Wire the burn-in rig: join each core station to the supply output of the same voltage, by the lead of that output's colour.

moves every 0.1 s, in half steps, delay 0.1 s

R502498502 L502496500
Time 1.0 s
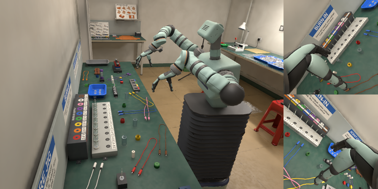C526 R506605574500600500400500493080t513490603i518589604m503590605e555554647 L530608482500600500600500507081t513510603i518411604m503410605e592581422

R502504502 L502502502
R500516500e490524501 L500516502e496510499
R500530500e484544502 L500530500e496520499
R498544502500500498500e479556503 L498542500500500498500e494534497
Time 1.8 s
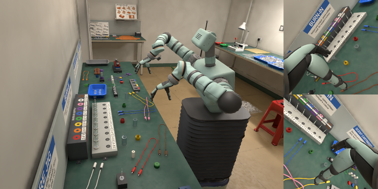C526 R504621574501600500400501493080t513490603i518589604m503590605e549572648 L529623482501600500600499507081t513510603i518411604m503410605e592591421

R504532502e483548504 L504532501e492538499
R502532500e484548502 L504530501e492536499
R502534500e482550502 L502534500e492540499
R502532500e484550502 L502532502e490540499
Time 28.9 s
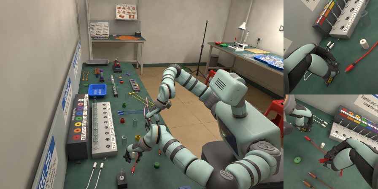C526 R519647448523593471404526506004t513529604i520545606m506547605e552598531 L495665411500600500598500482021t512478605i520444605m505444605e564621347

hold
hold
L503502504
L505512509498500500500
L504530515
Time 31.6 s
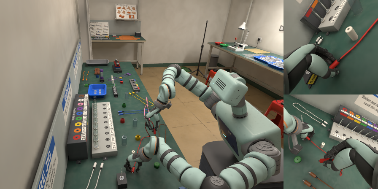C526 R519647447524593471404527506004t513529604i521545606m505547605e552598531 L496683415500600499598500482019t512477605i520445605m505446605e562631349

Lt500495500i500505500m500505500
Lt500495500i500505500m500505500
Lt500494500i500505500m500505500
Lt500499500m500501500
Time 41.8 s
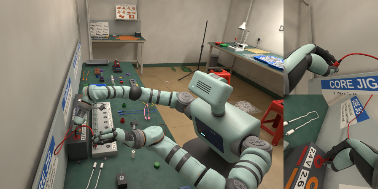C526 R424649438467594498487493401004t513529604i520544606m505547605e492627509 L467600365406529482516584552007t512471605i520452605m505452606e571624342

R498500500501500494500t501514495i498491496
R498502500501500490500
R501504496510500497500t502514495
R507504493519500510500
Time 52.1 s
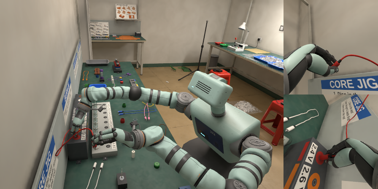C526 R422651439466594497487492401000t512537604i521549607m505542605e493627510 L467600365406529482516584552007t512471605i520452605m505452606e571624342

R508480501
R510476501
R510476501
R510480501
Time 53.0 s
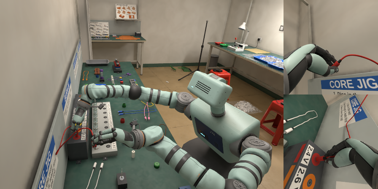C526 R423648438466594497487493401000t513538603i521547606m505542605e493625509 L467600365406529482516584552007t512471605i520452605m505452606e571624342

R504496501t500502499i499495498m500500499
Rt500493500i500503499m501507500
Rt500487501i500508499m501512500 Lt503483494i498509496m499508496
Rt500486501i500508499m501511500
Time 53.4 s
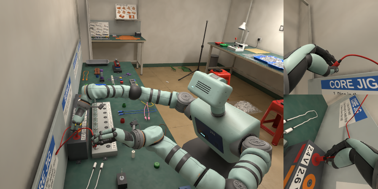C526 R423648438466594498487493401004t513533604i521550605m505548605e493625509 L467600365406529482516584552007t512471605i520452605m505452606e571624342

Rt500489501i499507500
Rt500495500i499503500
Rt500499500
Ri500499500
hold
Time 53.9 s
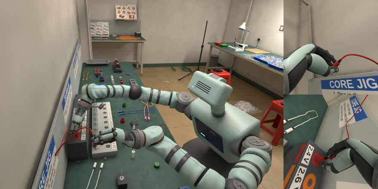C526 R423648439466594498487493401019t513523604i520555605m506555605e493625509 L467600365406529482516584552007t513471605i520452605m504452605e571624342

hold
R506496501
R508496501
R508494501
R508494499
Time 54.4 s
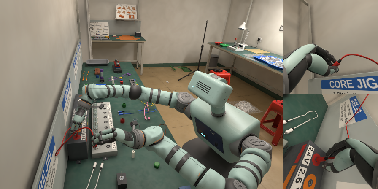C526 R424647439466594498487493401019t513523604i520555605m506555605e493625510 L467600365406529482516584552007t513471605i520452605m504452605e571624342

hold
hold
Rt500502500i500498500m500498500 Lt501483494
Rt500505500i500496500m500496500
Ri500496500
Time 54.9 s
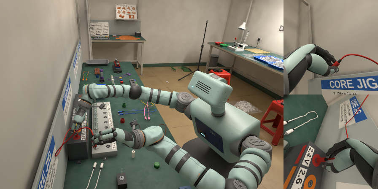C526 R424647438466594498487493401017t513524604i520554605m506554605e493625510 L467600365406529482516584552007t512471605i520452605m504452605e571624342

Rt500504500i500496500m500496500
Rt500504500i500495500m500496500
Rt500504500i500495500m500496500
Rt500504500i500495500m500495500
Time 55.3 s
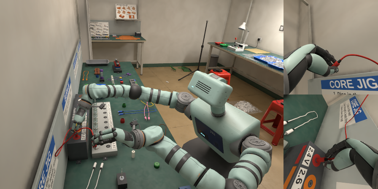C526 R424647438466594498487493401006t513530604i520549605m506549605e493625510 L467600365406529482516584552007t512471605i520452605m504452605e571624342

Rt500504500i500501500m500495500
Rt500499500m499495500
Rm499495500
Rm500495500
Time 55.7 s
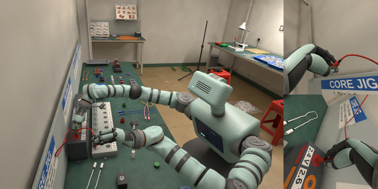C526 R424647438466594497487493401003t513531605i520549606m505543605e493625510 L467600365406529482516584552007t512471605i520452605m504452605e571624342

Rm500495500
Rt500505499i499497499m500500499
R502500502t500509497i499495498m500499498
R502504502i499495499
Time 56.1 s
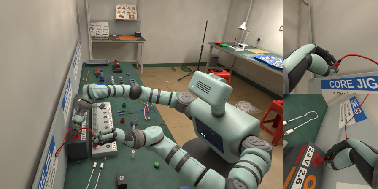C526 R424647438466594498487493401000t513531604i520548605m505540605e493625510 L467600365406529482516584552007t512471605i520452605m504452605e571624342

R502504502t501507498
hold
hold
R500506502
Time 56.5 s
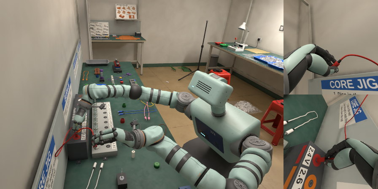C526 R424648439466594497487492401000t513533604i520548606m506540604e493625510 L467600365406529482516584552007t512471605i520452605m504452605e571624342

R498510504
R496514503e499504492
R496518503
R494518501t502508498i499494498m499498499
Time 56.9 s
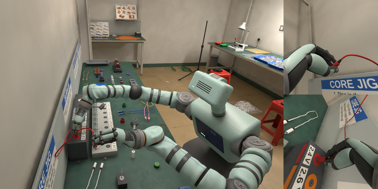C526 R423648439466594497487492401000t511533604i520549606m506540604e493625510 L467600365406529482516584552007t512471605i520452605m504452605e570624342

R492520501t502506498i499495498
R496522499
R501522496
R508506501t502508498i499493498
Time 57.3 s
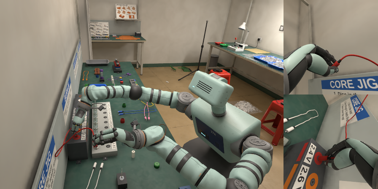C526 R422652439466594498487493401000t512533604i520549606m505540604e492627509 L467601365406529482516584552007t512471605i520452605m504452605e570624342

R513496508
R511498511t502508497i499494498m500497498
R503500510t502508497i499492497m500496498
R499500504
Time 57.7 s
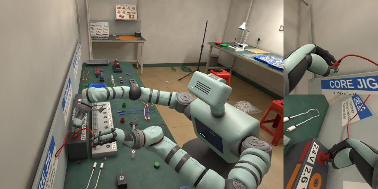C526 R422653439466594497487492401000t513536603i520552606m505541605e493627511 L467600365406529482516584552007t512471605i520452605m504452605e571624342

R500500500
hold
R506498503
R508490501
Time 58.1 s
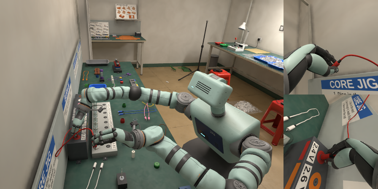C526 R422653439466594497487492401000t513536603i521550606m506541605e493627510 L467600365406529482516584552007t512471605i520452605m504452605e571624342

R508482501
R510476499
R512472500
R512474500
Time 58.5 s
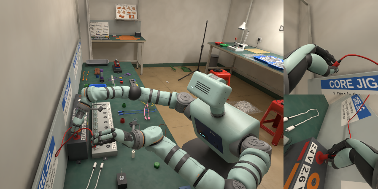C526 R422650439466594498487493401000t513536603i521550606m506541605e493626510 L466600365406529482516584552007t512471605i520452605m504452605e571624342

R510478499
R508484499
hold
Rt500504499i499497499m499498499
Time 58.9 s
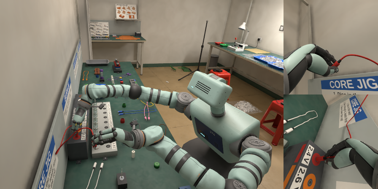C526 R423647439466594498487493401000t513536603i520547605m506541605e493625510 L467600365406529482516584552007t512471605i520452605m504452605e571624342

Rm499497498
Rt500503499m500498499
R504502501t500504499
R502508502t501505498m500497499
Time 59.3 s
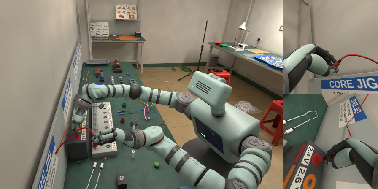C526 R423647439466594497487493401000t513536604i520547605m505541605e493625510 L467600365406529482516584552007t512471605i520452605m504452605e571624342

Rt500503499
R502506502
hold
hold
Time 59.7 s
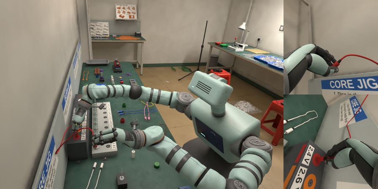C526 R423648439466594497487492401000t513536604i519546604m505541605e493625509 L467600365406529482516584552007t512471605i520452605m504452605e571624342

R503508504
R505512507
R503518506
R499522506
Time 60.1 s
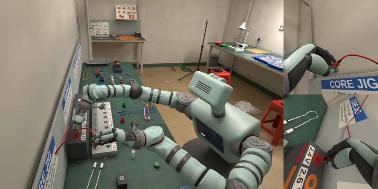C526 R424648439466594497487492401000t512536604i519547604m505541605e493625510 L467600365406529482516584552007t512471605i520452605m504452605e571624342

R495524507
R493526507
R498516500t502506498i499493498
R508502499t501507498i499492498 Lt500483494
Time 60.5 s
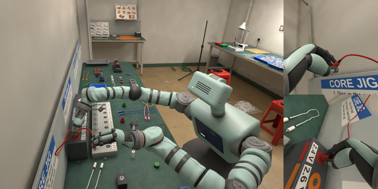C526 R422652439467594497487492401000t513535604i520550606m505541605e492627510 L466601365406529482516584552007t512471605i520452605m504452605e570624342

R514498504t501508497m499496498
R513502510t501509497i499492498
R507504511t501508497i498490497
R502504512m500495497
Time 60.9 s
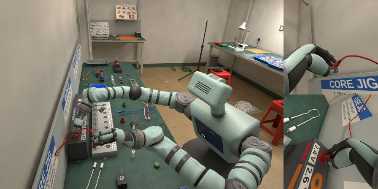C526 R423653439466594497487492401000t512537603i521553607m505541605e493627512 L467600365406529482516584552007t511471605i520452605m504452605e571624342

R499502508
R498502504
R502504502 Lt502483493i499508497
R506502503
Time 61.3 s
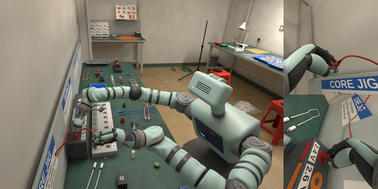C526 R423653440466594497487492401000t513536604i520553607m505540605e493628511 L467600365406529482516584552007t511472605i520452605m504452605e571624342

R506492503
R506484501
R508476501
R510470499
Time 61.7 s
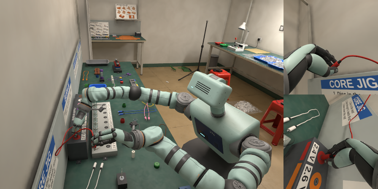C526 R423651439466594498487493401000t513536604i520552607m505540604e493627511 L466601365406529482516584552007t511472604i520452605m504452605e571624342

R512472500 Lt503482494
R510478499
R508484499
hold
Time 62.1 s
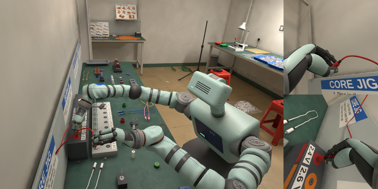C526 R424647439466594497487493401000t513537604i520549606m505540604e493625510 L467600365406529482516584552007t511472604i520452605m504452605e571624342

R506496501t500504498i500494498m500497499
Rt500504499
Rt500504499i499495498m500498499
Rt500499500i499499499m500502500
Rt500491500i500506499m500511500
Rt500485501i500510500m501516500
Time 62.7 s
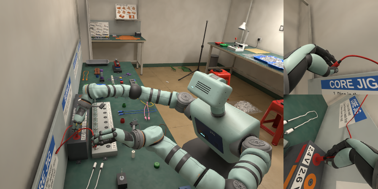C526 R424647439466594497487493401000t513535604i520549606m506542605e493625510 L467600365406529482516584552007t511472605i520452605m504452605e571624342

Rt500486500i500510500m499515500
Ri500506500m499509500
hold
Rt500499500
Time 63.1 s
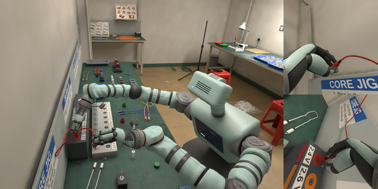C526 R424647439466594498487493401025t513521604i520559605m505558605e493625510 L467600365406529482516584552007t511472605i520452605m504452605e571624342

Lt504482494i498509497
hold
hold
R506492501
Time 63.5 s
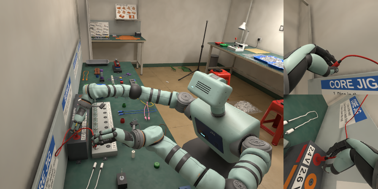C526 R424647439466594498487493401026t513520604i520559605m505559605e493625510 L467600365406529482516584552007t512472605i520452605m504452605e571624342

R508484501
R512468500
R516450500e503474490
R522430501
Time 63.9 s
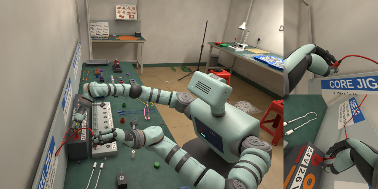C526 R425643439466594497487493401026t513520604i520559605m505559605e493622511 L467600365406529482516584552007t512472605i520452605m504452605e571624342

R529416498499504496500t500498500i500502500m500502500
R540416489495514489500
R551424478492524483500
R562438470489534474500 L506498503
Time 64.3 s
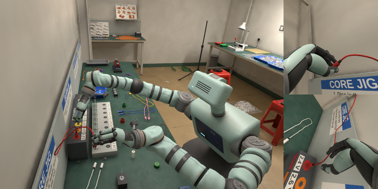C526 R432626438471596497479491403029t513519604i520561605m505560605e495613509 L467600365406529482516584552007t512472605i520452605m504452605e571624342

R571452463486542468500 L511498511e498498502
R576458459484546466500 L523500527e498500502
R578458460484546464500 L535504541e496510503
R577456462484546464500 L544506552e491512507
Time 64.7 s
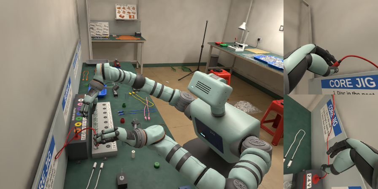C526 R448616429493600493447491416030t513518604i520561605m505561605e498604509 L470601369406529482516584552007t512472605i520452605m504452605e570624342

R576458461484546464500 L547506560
R576460461484546464500 L546508562
R576460461484546464500 L546510562
R576460461484546466500 L548508565e477522521
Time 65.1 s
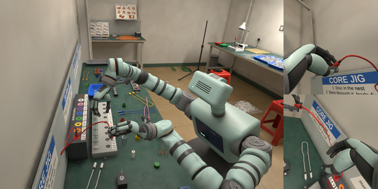C526 R465608420516597480420501440030t513518604i520561605m505561605e502596506 L480603382406529482516584552007t512472605i520452605m504452605e567629345

R577460463484546466500e523458479 L550506565e475520525
R575462465486544466500e525458479 L548506563e474526529
R569466466486540468500 L543506556e474530531
R552472474489530476500 L533504543502500500500e479524525
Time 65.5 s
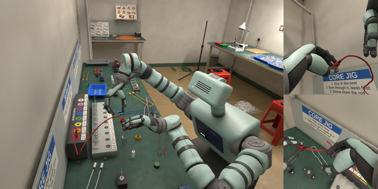C526 R482599411530587462407518469030t513518604i520561605m505561605e507587502 L490605396406529482516584552007t512472605i520452605m504452605e561634351

R532482484494520485500 L521504527e486516516
R515490494497510492500 L510500513
R508494499
R504496501
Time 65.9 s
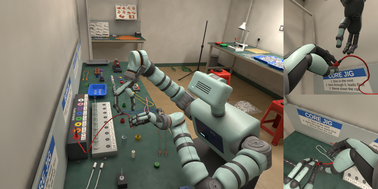C526 R488596408533582454406527480030t513518604i520561605m505561605e509585501 L493607401406529482516583553007t512472605i520452605m504452605e559636354

hold
hold
hold
hold
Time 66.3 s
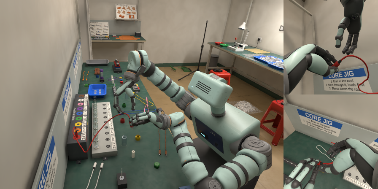C526 R488596408533582454406527480030t513518604i520561605m505561605e509585501 L493607401406529482516583553007t512472605i520452605m504452605e559636354

L502498500
hold
hold
L502496502
hold
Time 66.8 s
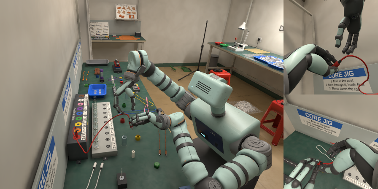C526 R488596408533582454406527480030t513518604i520561605m505561605e509585501 L493607401406529482516583553007t512472605i520452605m504452605e559636354

R504500499
R507506495
R509516491
R510526485500498500500
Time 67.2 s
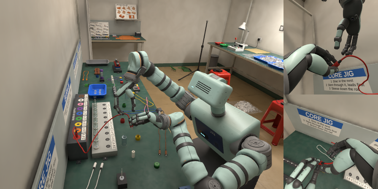C526 R489599407533582454406527480030t513518604i520561605m505561605e509585501 L493607401406529482516583553007t512472605i520452605m504452605e559636354

R510528483
R512526485
R511520489
R509510493
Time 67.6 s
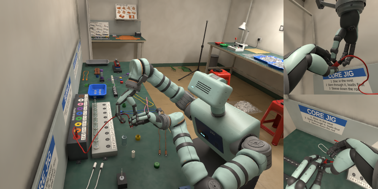C526 R490605404534582454406527479030t513518604i520561605m505561605e507587500 L493607401406529482516583553007t512472605i520452605m504452605e559636354

R506504497
R504500499 Li497510496
hold
hold
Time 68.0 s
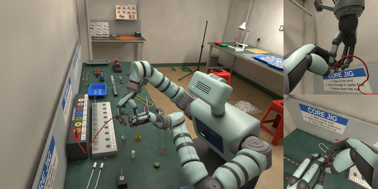C526 R491606403534582454406527479030t513518604i520561605m505561605e507587499 L493607401406529482516583553007t512472605i519452605m504452605e559636354

Rt500505500i500496500m500495500
hold
Ri500496500m500495500
Rt500503500i500496500m500495500
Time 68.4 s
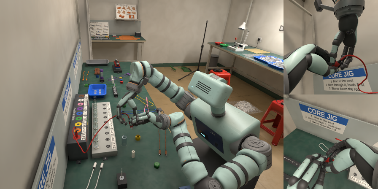C526 R491606403534582454406527479021t513523604i520557605m505556605e507587499 L493607401406529482516583553007t512472605i518452605m504453605e559636354

Rt500503500i500496500m500495500
Ri500496500m500495500
Rt500503500i500495500m500495500
Rt499503500i500495500m500495500
